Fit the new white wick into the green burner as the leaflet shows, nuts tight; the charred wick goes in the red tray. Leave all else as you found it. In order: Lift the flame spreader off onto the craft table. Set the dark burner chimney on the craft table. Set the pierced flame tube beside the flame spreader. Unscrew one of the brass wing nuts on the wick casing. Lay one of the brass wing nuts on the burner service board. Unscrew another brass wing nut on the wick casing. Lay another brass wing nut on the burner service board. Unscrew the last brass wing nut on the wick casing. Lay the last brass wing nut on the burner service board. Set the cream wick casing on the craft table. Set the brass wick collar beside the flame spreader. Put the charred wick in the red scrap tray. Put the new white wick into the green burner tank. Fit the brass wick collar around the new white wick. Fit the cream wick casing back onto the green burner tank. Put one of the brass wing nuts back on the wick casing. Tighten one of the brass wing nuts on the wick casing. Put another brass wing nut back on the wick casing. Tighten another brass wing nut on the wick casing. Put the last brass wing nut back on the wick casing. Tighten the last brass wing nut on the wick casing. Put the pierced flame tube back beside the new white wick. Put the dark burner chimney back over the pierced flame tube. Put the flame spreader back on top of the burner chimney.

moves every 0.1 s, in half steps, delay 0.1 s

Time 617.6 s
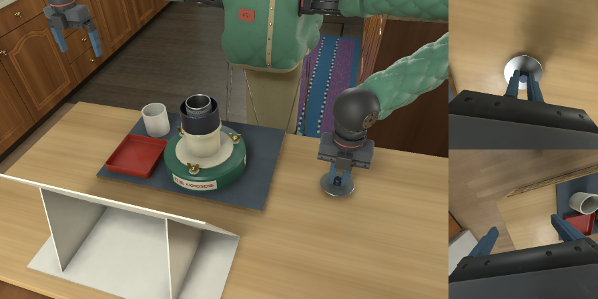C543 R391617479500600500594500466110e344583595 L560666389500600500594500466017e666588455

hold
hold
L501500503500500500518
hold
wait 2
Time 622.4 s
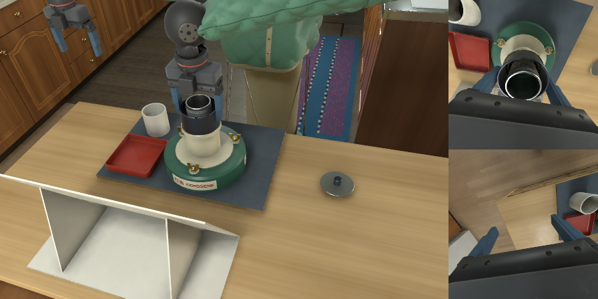C543 R391617479500600500594500466110e344583594 L479627412500600500594500466089e602560440

L504498502500500500490
L504498502500500500490
L502486501500500500490
L502464501
L504436502e488482508
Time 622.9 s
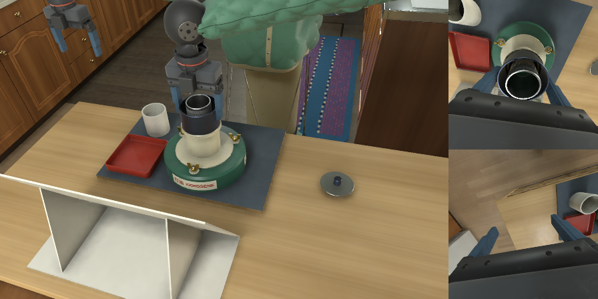C543 R391617479500600500594500466110e344583594 L479624411500600500594500466089e602559440

L503410503e486470514
L506410500e486474512
L514430493e491486507
L530458476e504500502
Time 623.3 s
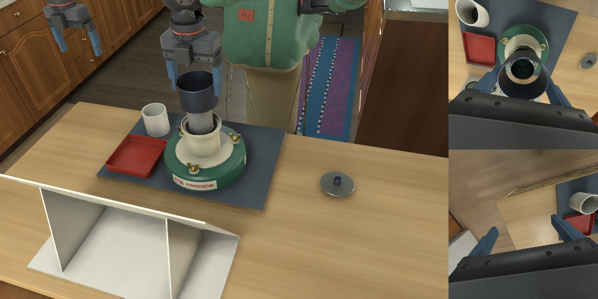C543 R391617480500600500594500466110e344583594 L480607411500600500594500466089e603552444

L552480453e521514496
L569498438e532522492
L578504433e535526493
L578508433e534528492
